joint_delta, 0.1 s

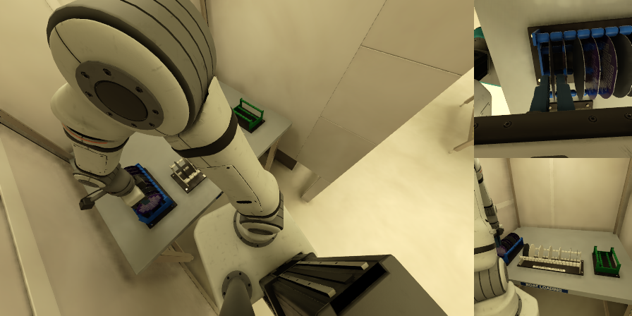R joints -53 16 125 0 40 -56, 304 327 123, -1 -1 -100, 94 34 -1, 9. Torso joints 484. Camera -14 118 682, 48 -25 -84, -46 -89 0

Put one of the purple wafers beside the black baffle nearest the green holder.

R500504503500493500501
